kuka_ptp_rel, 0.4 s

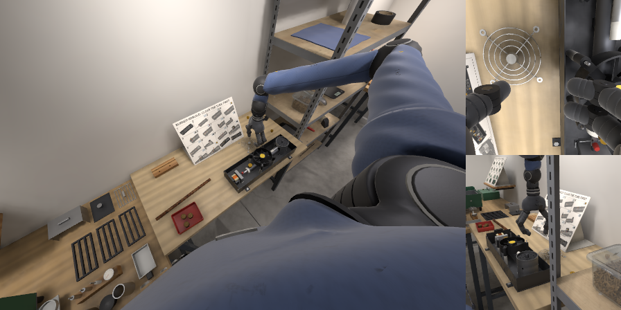R joints 87 59 -111 107 -68 -8 -50, 660 -420 968, -1 0 -100, -99 -11 1, 65, tips 0 -52 177, 15 36 165, -15 35 164. Torso joints 920. Base. Head -24 55. Camera 123 -38 1725, 52 -23 -82, -41 -91 0

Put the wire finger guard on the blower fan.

PTP_REL {A1 -0.67, A2 -2.00, A3 0.99, A4 -4.66, A5 0.01, A6 1.47, A7 1.00}
GRIP(37.4)
SET_thumb({thumb_x 0.0, thumb_y 16.2, thumb_z -17.0})
SET_index({index_x 0.0, index_y -7.5, index_z 0.3})
SET_middle({middle_x 0.0, middle_y -6.4, middle_z 0.3})
